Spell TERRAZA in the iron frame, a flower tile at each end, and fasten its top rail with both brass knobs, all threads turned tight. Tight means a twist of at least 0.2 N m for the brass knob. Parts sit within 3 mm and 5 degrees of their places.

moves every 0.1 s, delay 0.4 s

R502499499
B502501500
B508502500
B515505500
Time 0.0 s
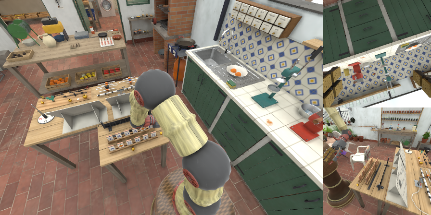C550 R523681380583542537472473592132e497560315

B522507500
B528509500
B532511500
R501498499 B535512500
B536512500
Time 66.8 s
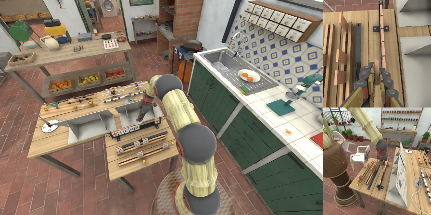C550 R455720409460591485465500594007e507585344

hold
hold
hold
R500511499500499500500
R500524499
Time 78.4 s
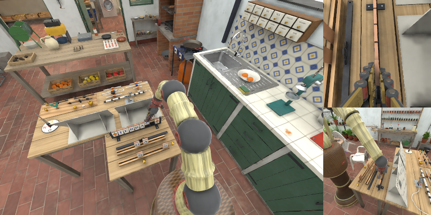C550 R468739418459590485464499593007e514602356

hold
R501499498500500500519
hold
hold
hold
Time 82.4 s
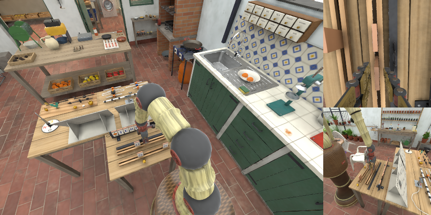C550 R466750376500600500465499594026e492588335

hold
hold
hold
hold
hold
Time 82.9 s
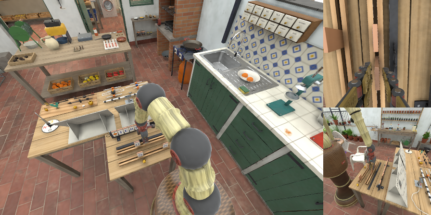C550 R465750376500600500464500593018e491588335

hold
hold
hold
R502498500
hold
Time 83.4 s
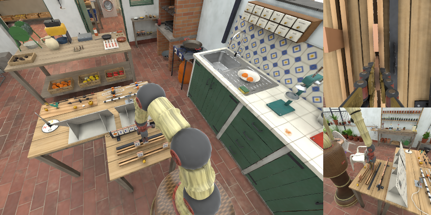C550 R465750376500600500464500593007e491588335

R502498500
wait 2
R501481499
R501462500
R502448501
R503446502
R505449514
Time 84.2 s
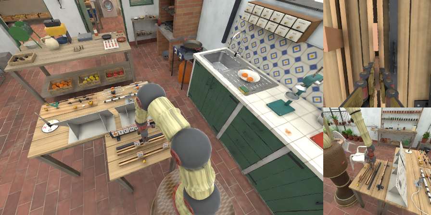C550 R466750376500600500464500593007e492588335

R508457528
R511473542
R513487551
R515496554
R515497553
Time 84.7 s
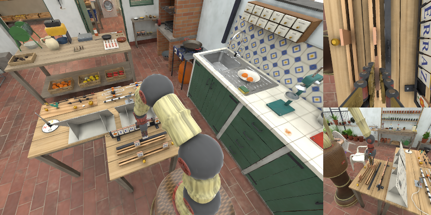C550 R466726379499600501464499593007e498571327

R515498551
R514499547
R511503536
R507506524
R504506510
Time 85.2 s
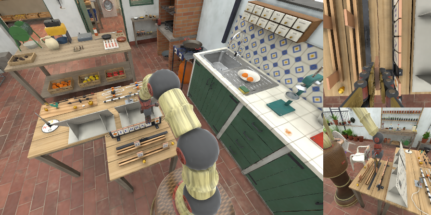C550 R473719404500600499464501593007e504575337

R501503502
hold
R500499498
hold
hold
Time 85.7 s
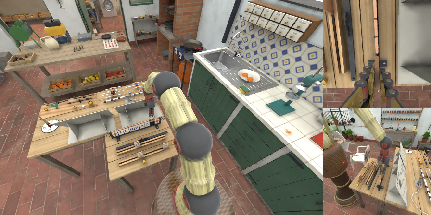C550 R478722421500600500464500593007e506583346

hold
hold
hold
hold
hold
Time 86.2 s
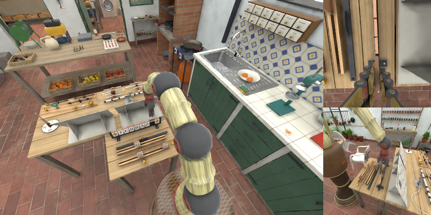C550 R478722421500600500464499593007e505584346

R500511498500501500500
R500524498
R500530498
R500524500
R501518499
R502512498501500500500
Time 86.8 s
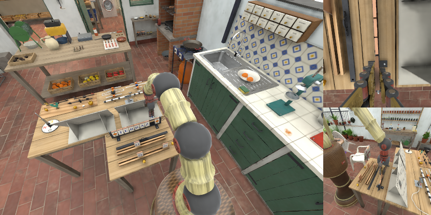C550 R477726421500600500465500594007e505585347

R501512498
R501516499
R501520500
R501519500
R501511499
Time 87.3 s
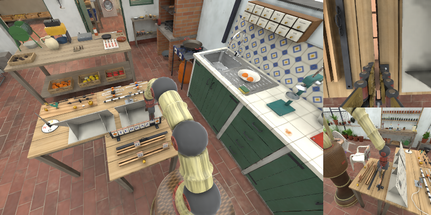C550 R477738421500600501465499594007e504593351

R500502499
hold
hold
R501498499500500500519
hold
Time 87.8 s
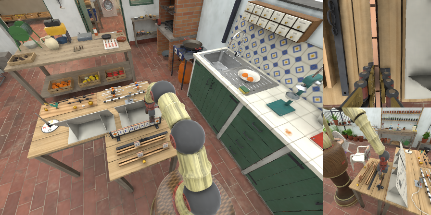C550 R477747421500600501465500594007e503600353

hold
hold
hold
hold
hold
hold
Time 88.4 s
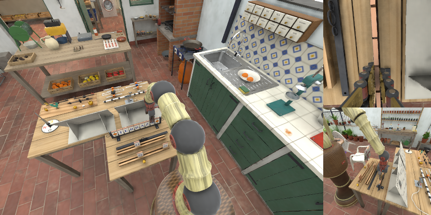C550 R477747421500600501465499594010e503600353

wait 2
R500477498
R498457494500500500514
R490457481
R482474462
R476488453
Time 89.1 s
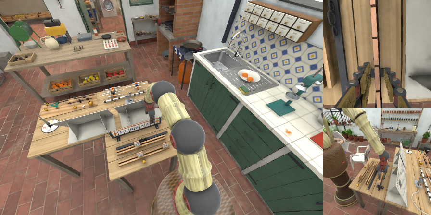C550 R477747421500600501465499594026e503600353

R474496452
R474501451
R476505453
R481518461499500501500
R488531472
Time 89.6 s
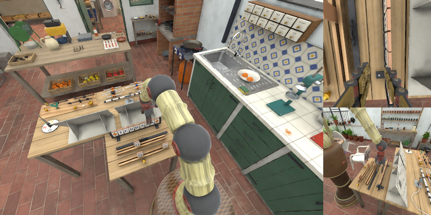C550 R470731408500600501465499594033e500584343

R495532486
R499526495
R501514500
R502506499
hold
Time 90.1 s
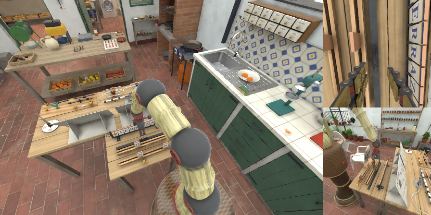C550 R458739387500600501465499594040e491584336

hold
hold
R501499500
hold
hold
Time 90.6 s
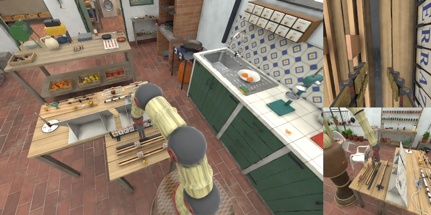C550 R458748385500600500465500594040e489590337

hold
R502498500
hold
hold
hold
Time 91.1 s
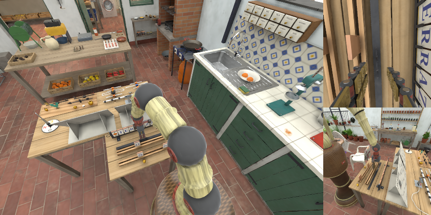C550 R458748385500600500465500594040e489590338

R501517499
R501535499
R502539498
R501531500
R502525499
R502521497
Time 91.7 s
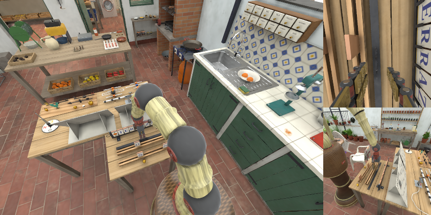C550 R458750386499600500465499594040e488592339

R503516496
hold
R502504498501500500460
hold
hold
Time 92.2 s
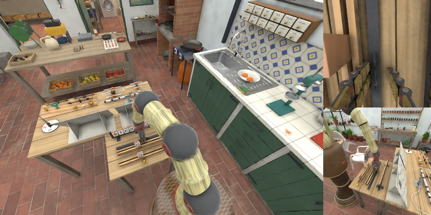C550 R458767386500600500465500594039e485606343

hold
hold
hold
hold
hold
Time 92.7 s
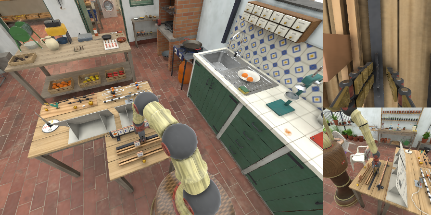C550 R457768386500600500465500594035e485607344

hold
R503505497500500500500
hold
hold
R502491498
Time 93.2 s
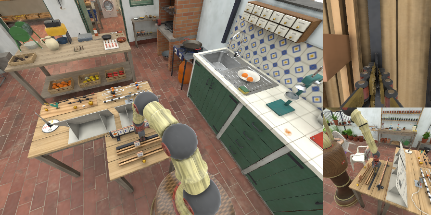C550 R457767387499600501465499594005e485607344

R502477499
R500458502
R501445500
R502441499
R501444500
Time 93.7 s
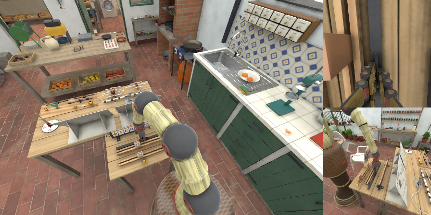C550 R458766385500600500465499594005e486606343

R497448506
R493453513
R486466524
R481480533
R478491538
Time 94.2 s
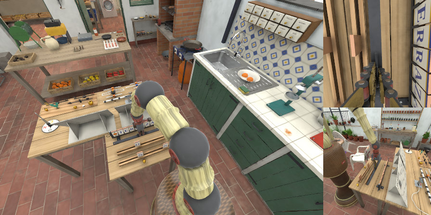C550 R458739386499600501465499594005e490586336

R478496538
R483501529
R489504519
R496504508
R499501502
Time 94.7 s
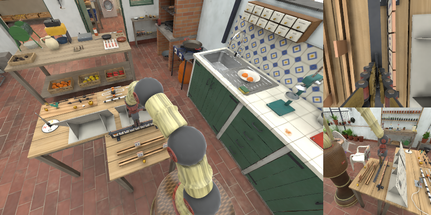C550 R448728401500600500465500594005e490584337

R501499499
hold
hold
R502501500
R502504500
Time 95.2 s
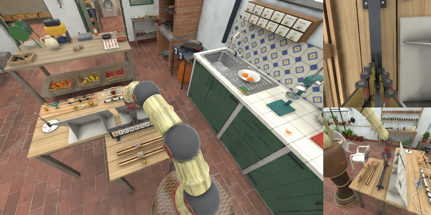C550 R444731408499600501465499594005e487591341

R502505499
R501504500501500501500
R501504500
R502504499
R501505499
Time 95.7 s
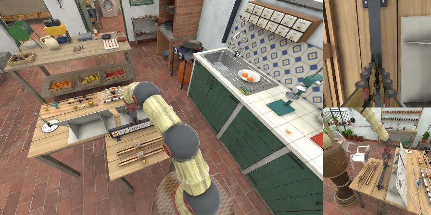C550 R444733408500600500465499594005e487592342

R501506499
hold
hold
R502498500500500500500
hold
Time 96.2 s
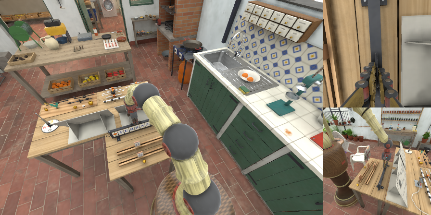C550 R444738408499600501465499594005e486595343

R502500500500500500518
hold
hold
hold
hold
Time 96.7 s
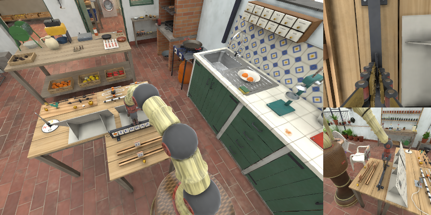C550 R444738409499600501465499594005e486596344

hold
hold
hold
hold
R502501497
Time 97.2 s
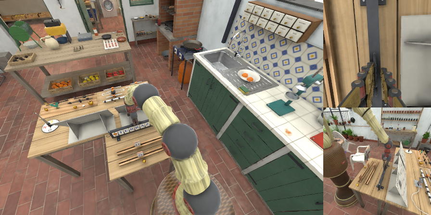C550 R443738410499600501465498594017e486596344

hold
hold
R503480497
R507460495500500500518
R522460491
R541477482
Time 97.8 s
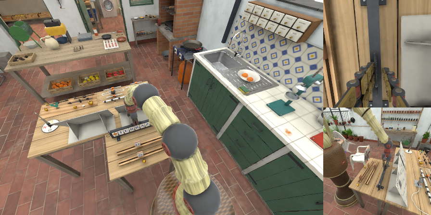C550 R443738409499600501465498594023e485596344

R550491480499501500500
R551496480
R551500479
R551499479
R551499478499501499500
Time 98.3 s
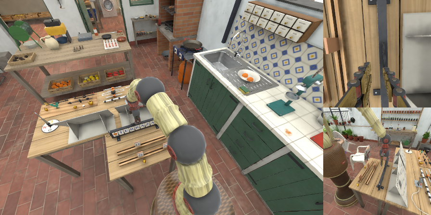C550 R453725405499600502465498594024e493583339

R551498478
R551498479500501499500
R551499479
R551499479
R551499479499501499500
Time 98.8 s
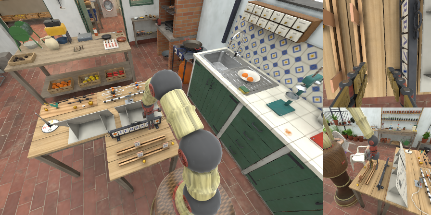C550 R479725394499600501466498594042e506573334

R550501480
R548506480500501499500
R539520483500501499500
R528535487
R515547493
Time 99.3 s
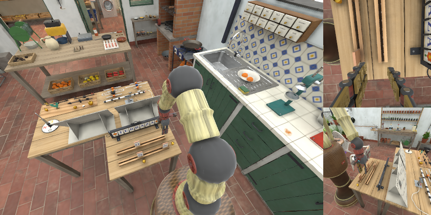C550 R506725383499600501468498595042e520566330

R505550498
R500543499
R499532499
R499516499
hold
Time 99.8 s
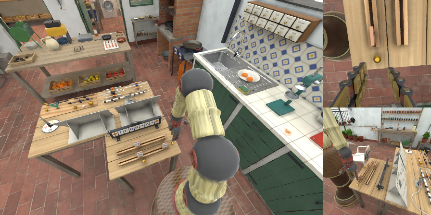C550 R524739377499600501469499595042e528574336

hold
hold
hold
R499499499
R498499499
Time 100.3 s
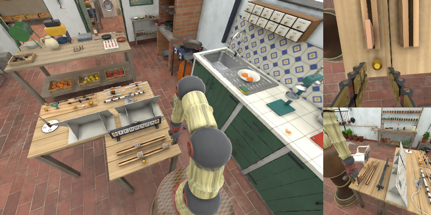C550 R525754376500600501469499595042e528586343

hold
hold
hold
R500514499
R500528499
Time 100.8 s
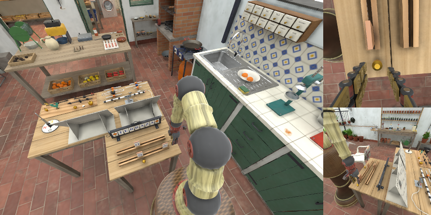C550 R524754376500600501469499595042e527586343

R500532498
R500525500
R500513498
hold
hold
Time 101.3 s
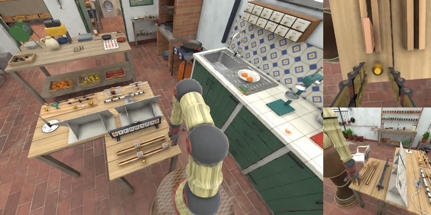C550 R524762376500600501469499595042e527591346

R500498498500500500460
R500499500500500500460
R500499500500500500460
hold
hold
